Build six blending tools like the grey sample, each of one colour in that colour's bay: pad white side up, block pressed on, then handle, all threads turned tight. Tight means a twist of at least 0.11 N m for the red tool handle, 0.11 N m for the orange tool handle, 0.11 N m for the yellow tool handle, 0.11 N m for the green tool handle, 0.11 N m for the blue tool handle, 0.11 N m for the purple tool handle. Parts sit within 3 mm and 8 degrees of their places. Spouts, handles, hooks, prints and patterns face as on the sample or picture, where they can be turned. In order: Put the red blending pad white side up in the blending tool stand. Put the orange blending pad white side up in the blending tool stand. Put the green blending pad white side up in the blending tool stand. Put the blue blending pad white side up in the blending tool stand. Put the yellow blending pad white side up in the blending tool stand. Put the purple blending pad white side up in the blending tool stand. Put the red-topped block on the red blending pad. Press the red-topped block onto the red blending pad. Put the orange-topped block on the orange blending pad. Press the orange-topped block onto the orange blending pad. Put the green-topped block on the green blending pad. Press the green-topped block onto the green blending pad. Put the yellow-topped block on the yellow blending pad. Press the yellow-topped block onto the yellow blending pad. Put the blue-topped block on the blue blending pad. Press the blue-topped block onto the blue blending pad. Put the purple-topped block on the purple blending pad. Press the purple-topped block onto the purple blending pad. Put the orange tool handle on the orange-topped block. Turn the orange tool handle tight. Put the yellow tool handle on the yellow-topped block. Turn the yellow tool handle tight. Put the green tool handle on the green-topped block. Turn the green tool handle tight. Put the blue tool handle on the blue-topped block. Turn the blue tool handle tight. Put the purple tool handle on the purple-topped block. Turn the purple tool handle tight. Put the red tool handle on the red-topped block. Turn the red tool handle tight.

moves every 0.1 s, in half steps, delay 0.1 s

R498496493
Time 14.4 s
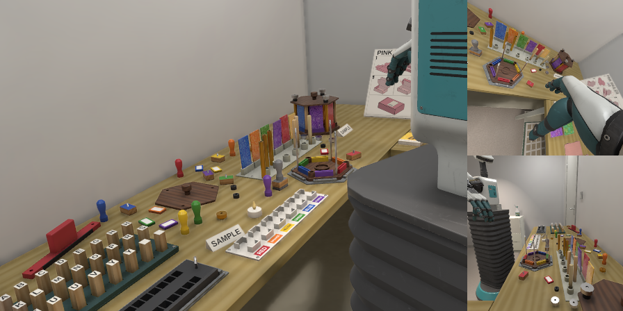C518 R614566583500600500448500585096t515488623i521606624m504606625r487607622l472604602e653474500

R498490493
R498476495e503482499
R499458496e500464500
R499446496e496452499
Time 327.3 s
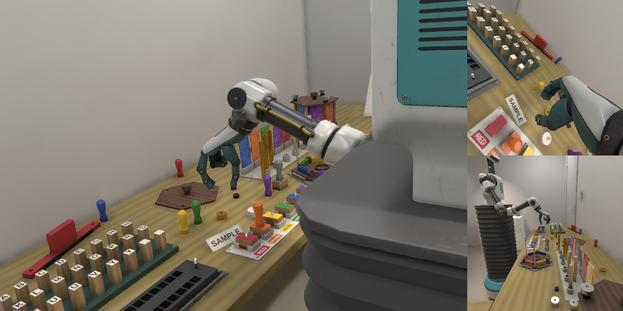C518 R477599512501600499404502529039t514519624i524574626m507574625r490541566l478539559e551568453

R408520527502508501500
R417532524504506501500
R431544520504506501500
R460544511
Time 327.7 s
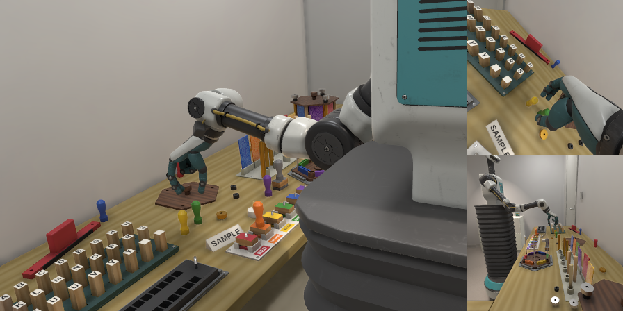C518 R459605518501600499406502534039t514519624i524574626m507574625r490541566l478539559e534557455

R487536502
R503524499
R503510497
hold
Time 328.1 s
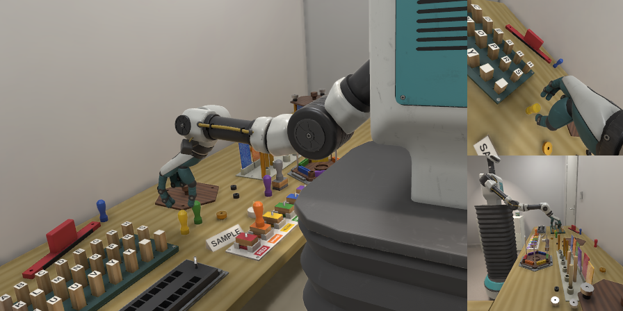C518 R455612520501600500406501535039t514519624i524574626m507574625r490541566l478539559e532555456

hold
R501496498
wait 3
R503496497
hold
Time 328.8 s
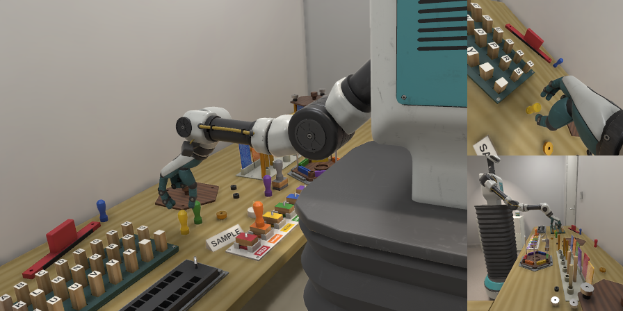C518 R455612520501600500406501535039t514519624i524574626m507574625r490541566l478539559e533555455

R503496499
hold
hold
R501496496
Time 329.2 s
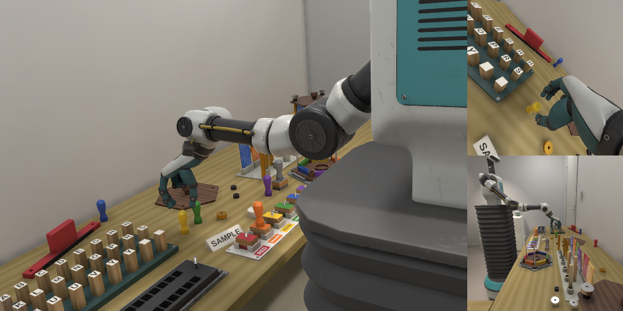C518 R455612520501600500406501535039t514519624i524574626m507574625r490541566l478539559e533555456

R501504496
R500520494
R500530494499500502500
R499532496501500503500
R501524498
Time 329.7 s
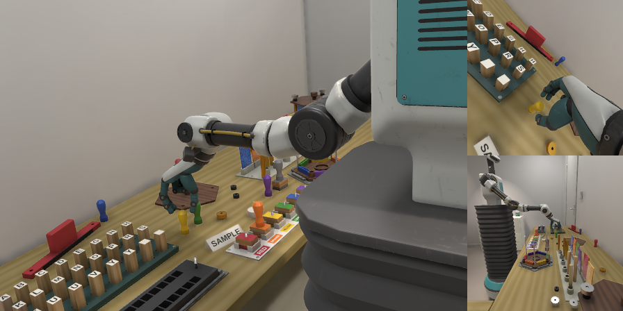C518 R455617519500600500406500535039t514519624i524574626m507574625r490541566l478539559e532555456

hold
R501498498
hold
hold
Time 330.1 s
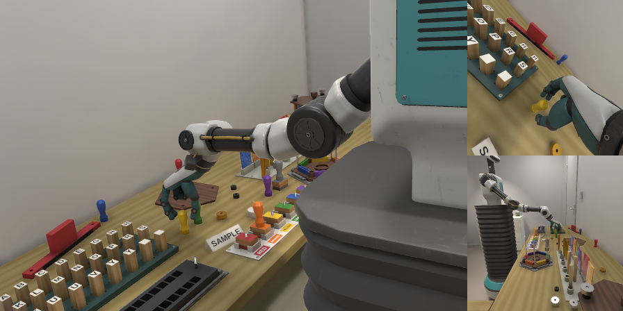C518 R455620519500600500406500535039t514519624i524574626m507574625r490541566l478539559e532554456

Rt501505500i500494500m500496500
hold
Rt500505500i500494500m500496500
Rt500504500i500494500m500496501
Rt500504500i500494500m500496501
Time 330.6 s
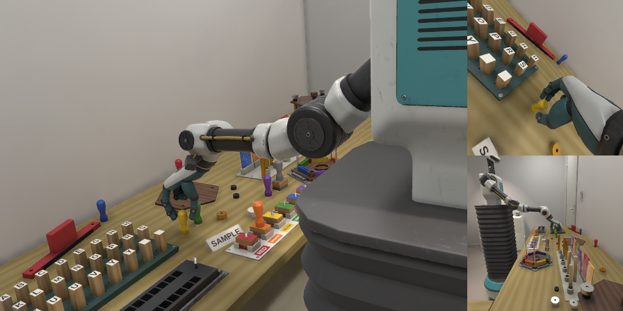C518 R455620519500600500407500535030t515524624i524568626m507570625r490541566l478539559e532554456

Rt500504500i500494500m500495500
Rt500505500i500493500m500494500
Rt500505500i500493500m500494500
Rt500500499i500499499m500494500
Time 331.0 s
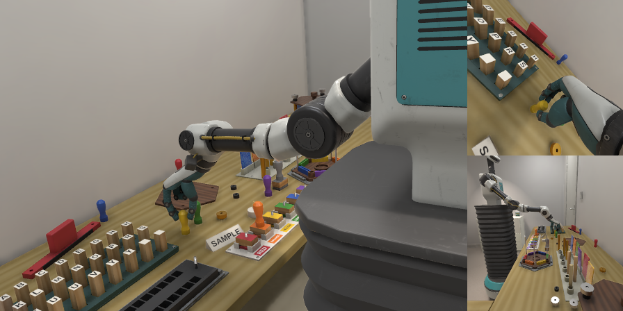C518 R455620519500600500407500535019t515528625i524561626m507564626r490541566l478539559e532554456

Rm500494500
Rm500494500
Rt501512498i499492498m499497498r500500499
Rt502521495i498488497m499494496r500500497l501500497
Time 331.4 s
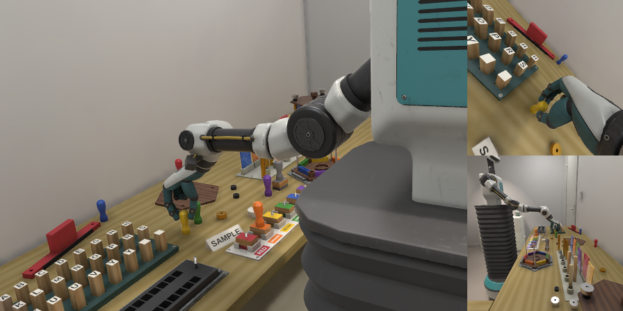C518 R455620519500600500407500535018t515526624i524561625m507559626r490541566l478539559e532554456

Ri498490498
Rt502520494i498489496m500492496r500500497
Rt502520494i497488496r500500497l501501497
Rr500500497
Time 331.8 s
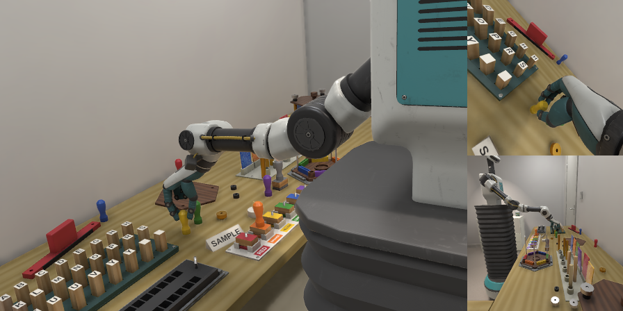C518 R455620519500600500407500535015t514529624i525559626m506559625r490540563l479539556e532554456

Rt503521494i497488496r500500497
Rt503522493r500500497l500500498
R501484496i498487495m499491496l500500498
R503464497500498500500t503523493r500501497
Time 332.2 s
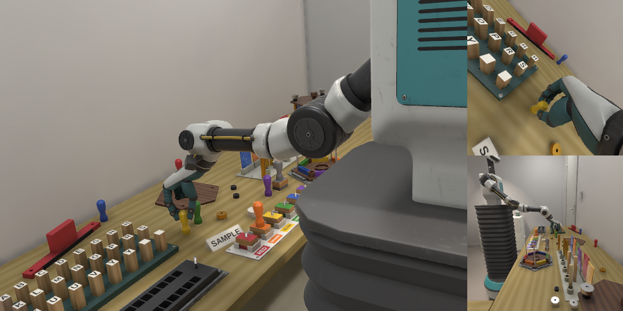C518 R455620519500600500407500535015t514529624i524559626m506559625r490540560l479540554e532554456

R520448499500484500500i497486495l500501498
R552442497500462500500t504523492m500491495l500501499
R579450494500444500500t504525491i497485494m500490495r499501499
R589460494499436502500t504526491i497484494m500489495l500501499
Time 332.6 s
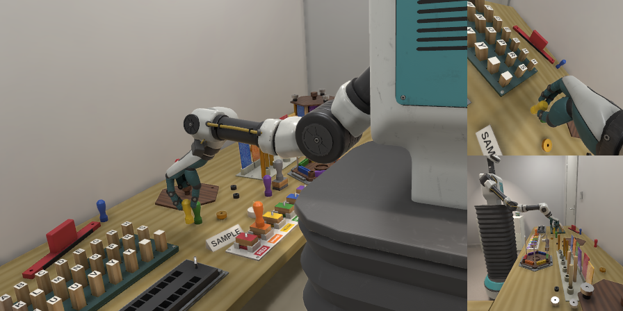C518 R462610519500600500402500519015t514529624i524559626m506559625r490541557l479541551e542560459

R589470494499432502500r500501499
R589474494498432499500r500501499
R589474494498432499500
R589476494498432499500
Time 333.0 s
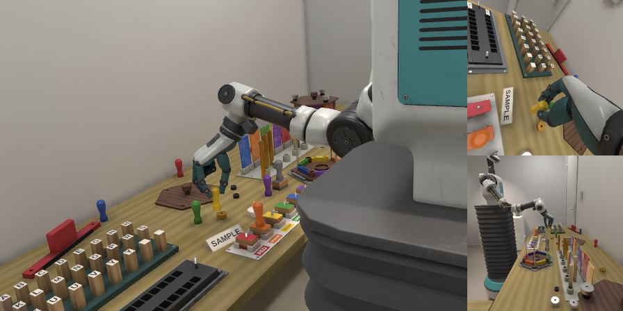C518 R481605518500600500404500471014t514529624i524559626m507559625r490542556l478542551e555560468

R589478494498432499500
R591478494500432500500
R589486496500434500500
R586500497498436499500
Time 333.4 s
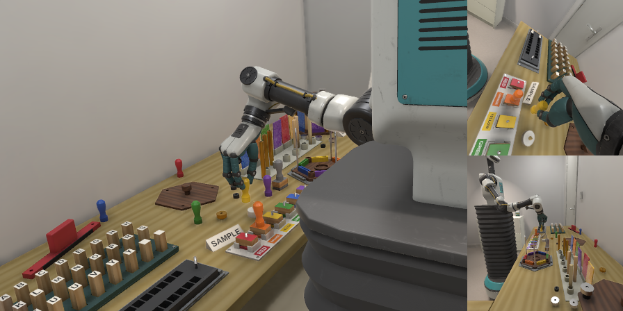C518 R497601517499600500425500434014t514529624i524559626m507559625r490543556l478542551e562557473

R565518496498452499500
R534530495498474499500
R510530495
R499516497
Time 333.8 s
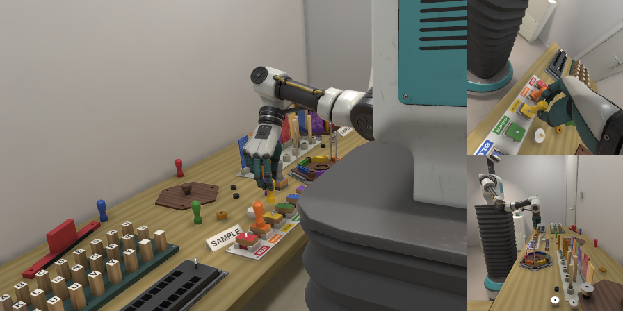C518 R510606517499600499451499413014t514529624i524559626m507559625r490543556l478542551e564556475

R499504497
hold
Ri497483493m499490495
hold
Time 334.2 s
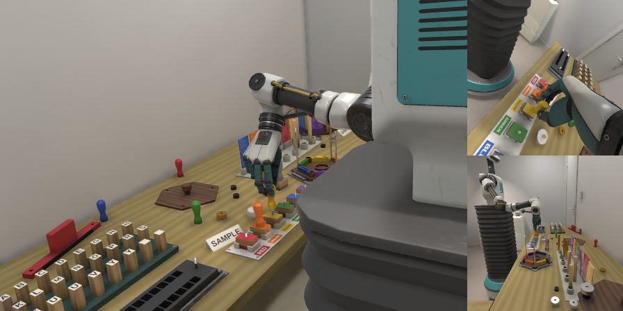C518 R510607517500600499451499413014t514529624i524559626m507559625r490543556l478542551e563556475

hold
R499498497499500497500
R498502495496500492500
R496504494497500490500t506526490
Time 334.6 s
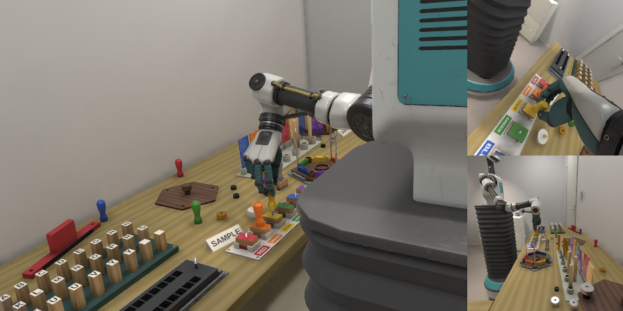C518 R510608517501600498451499413014t513529624i525558626m506559625r490543556l478542551e561555475

R498504495
R501504496
R503506497
R501508496
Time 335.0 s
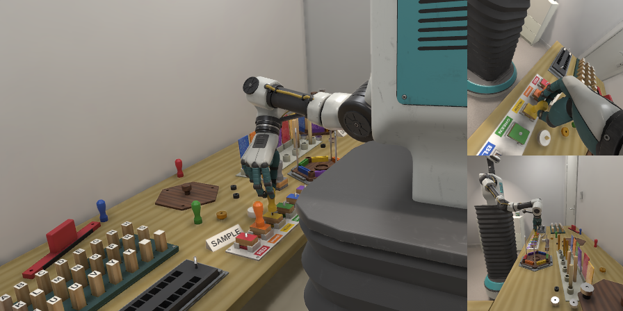C518 R510610517504600497451500413014t514530624i525558626m506559625r490543556l478542551e559555475

R499506497
R501496496
hold
R501496498
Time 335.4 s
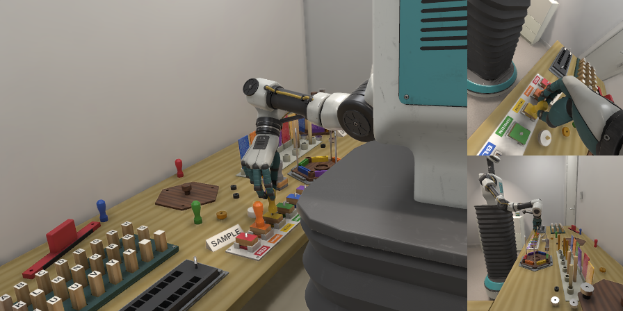C518 R510610516504600498451500413014t514529624i525558626m506559625r490543556l478542551e559555475

Rt506526491i495483492m500491496
hold
hold
R499498496
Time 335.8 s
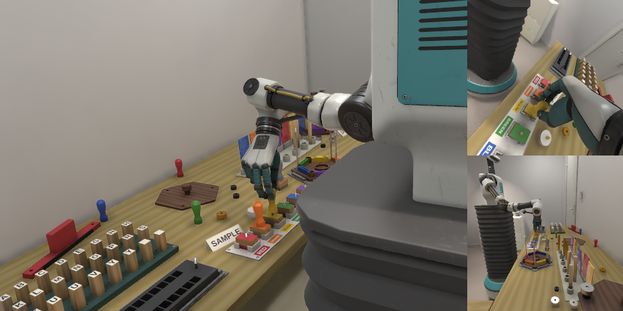C518 R510610517504600497451500413015t515529624i523559626m507558625r490543556l478542551e559555475

R499502496
R501504496
R501496498
hold
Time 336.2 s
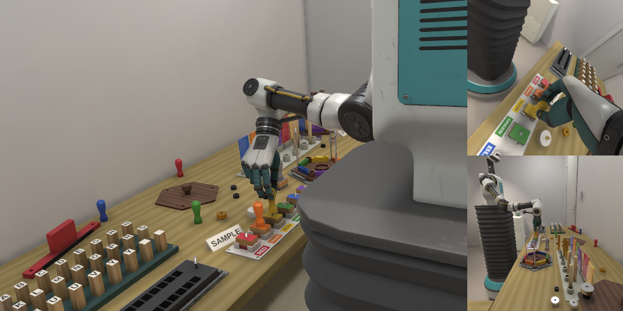C518 R510610516504600498451500413015t516529624i523559626m507558625r490543556l478542551e559555475

Rt503526491m499492497
hold
hold
hold
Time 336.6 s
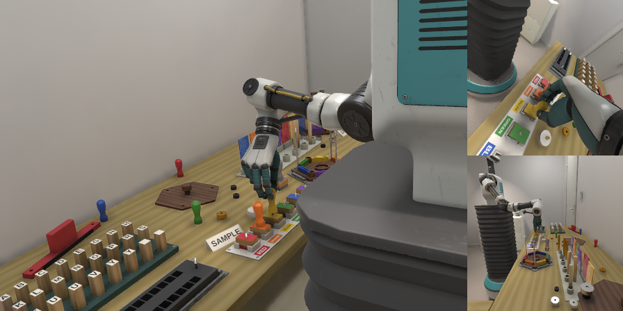C518 R510610517504600497451500413015t515529624i523559626m506558625r490543556l478542551e559555475

R502490494
R504484495
R503484497
R501490496
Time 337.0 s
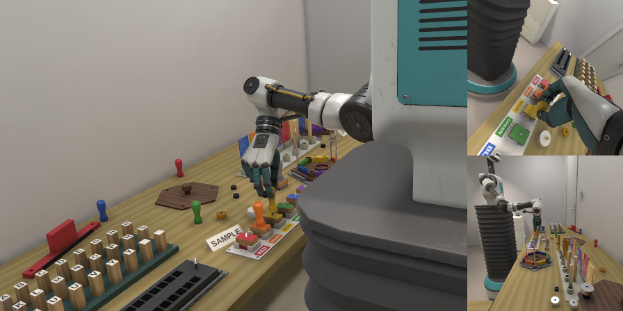C518 R510608516505600498451500413015t515529624i523559626m506558625r490543556l478542551e560555475

hold
hold
Rt502526491m500493497
hold
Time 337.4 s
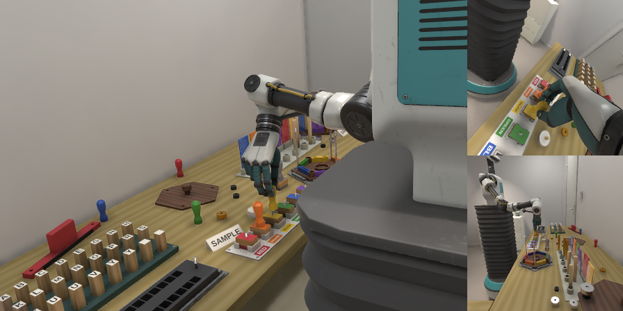C518 R510608516505600497451500413015t515529624i523559625m506558625r490543556l478542551e560555475

hold
R499496497
R496498501
R496500501
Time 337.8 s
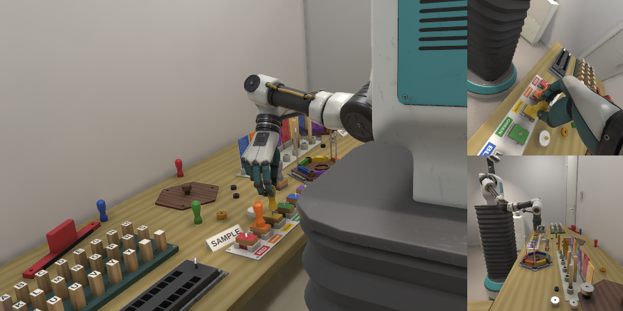C518 R510608517504600497451500413015t514529624i523559625m506558625r490543556l478542551e559555475

R498502499
R501504498
R501506496
R501506496
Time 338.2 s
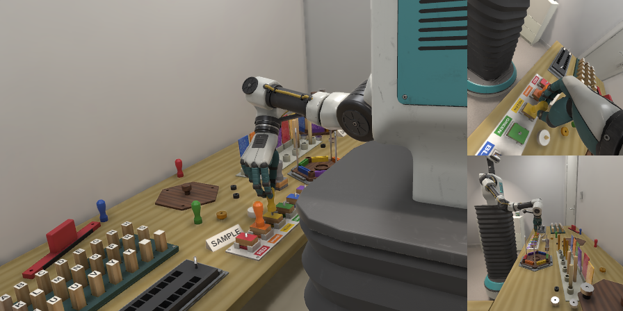C518 R509610517504600497451500413015t514529624i523559625m506558625r490543556l478542551e558554475

R501506496
R501504498
R501504498
hold
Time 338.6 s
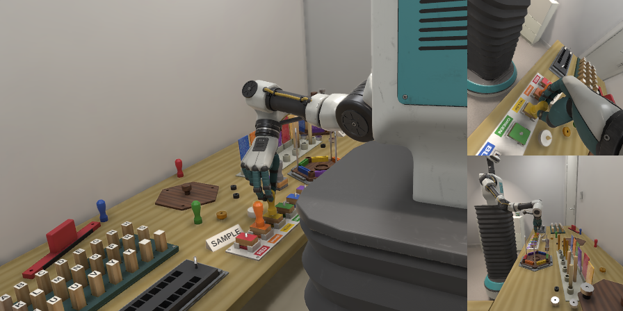C518 R509611517504600497451500413015t514529624i523559625m506558625r490543556l478542551e558554475

hold
R501496496
hold
hold
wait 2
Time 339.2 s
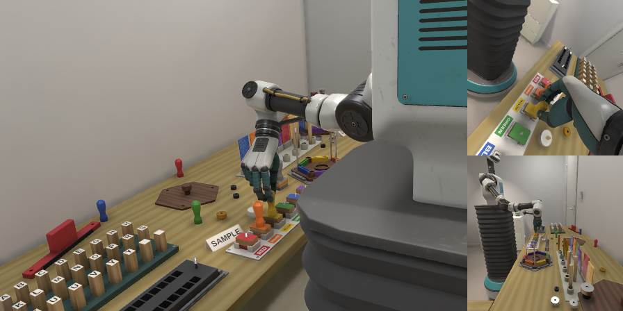C518 R509611517504600497451500413015t514529624i523559625m506558625r490543556l478542551e558554475

hold
R500498500500544500500
R501498503500586500500
R506498500500606500500
R504498499500608500500
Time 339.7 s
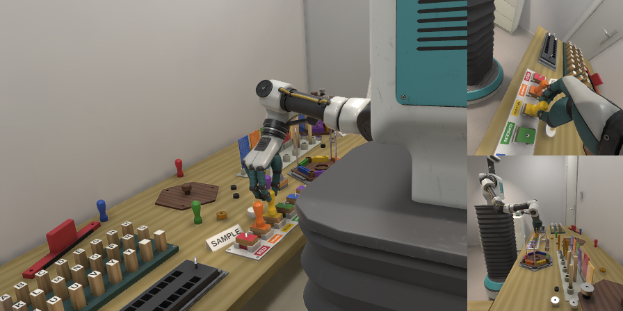C518 R509611517503600496416501445015t513529624i523559625m506559625r490543556l478542551e574560472

R503498499500606500500
R501498498500602500500
R501498498502600501500
R503498499502600501500
